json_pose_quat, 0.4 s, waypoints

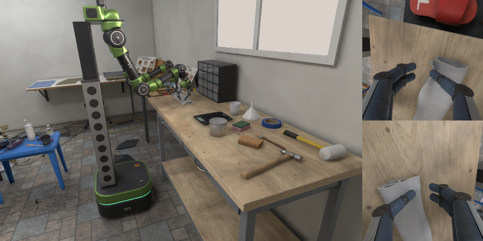R 552 -139 54, -25 -2 -97, -97 4 25, 27, tips 0 -23 146, 12 21 147, -12 21 147. L 533 121 53, -26 -2 -97, 95 17 -26, 27, tips 0 23 145, 12 -21 146, -12 -21 146. Base. Camera -2 -1805 547, 28 89 -36, 95 -32 -3
{"right": {"position": [0.552, -0.139, 0.054], "rotation": [0.099, 0.687, -0.715, -0.082], "gripper": 0.027, "thumb": [0.000, -0.023, 0.146], "index": [0.012, 0.021, 0.147], "middle": [-0.012, 0.021, 0.147]}, "left": {"position": [0.533, 0.121, 0.053], "rotation": [0.092, -0.638, -0.759, 0.092], "gripper": 0.027, "thumb": [0.000, 0.023, 0.145], "index": [0.012, -0.021, 0.146], "middle": [-0.012, -0.021, 0.146]}, "base": [0.000, 0.000, 0.000]}

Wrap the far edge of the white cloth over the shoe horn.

{"right": {"position": [0.519, -0.141, 0.049], "rotation": [0.100, 0.687, -0.715, -0.083], "gripper": 0.026, "middle": [-0.012, 0.020, 0.147]}, "left": {"position": [0.501, 0.118, 0.049], "rotation": [0.092, -0.638, -0.759, 0.093], "gripper": 0.026, "thumb": [0.000, 0.022, 0.145]}}
